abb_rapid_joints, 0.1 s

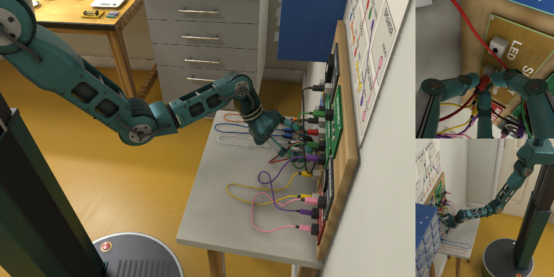R joints -25 23 77 -21 -80 67, 628 87 75, 76 -53 -38, 20 -36 91, 20, tips 0 -18 153, 17 10 153, -15 9 152. Torso joints 703. Camera 447 -539 746, -6 72 -69, 100 3 -6
MoveAbsJ [-25.4,22.8,77.0,-21.1,-79.6,66.8], vmax, fine, tool0;
g_MoveTo 19.5;
Set_thumb [0.0,-17.5,152.6];
Set_index [16.7,9.6,152.8];
Set_middle [-15.1,8.7,152.4];
Set_torso [703.3];

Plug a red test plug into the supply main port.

MoveAbsJ [-25.7,22.3,77.5,-21.2,-79.8,67.0], vmax, fine, tool0;
g_MoveTo 19.2;
Set_thumb [0.0,-17.7,152.5];
Set_index [16.2,9.3,153.4];
Set_middle [-14.7,8.7,152.5];
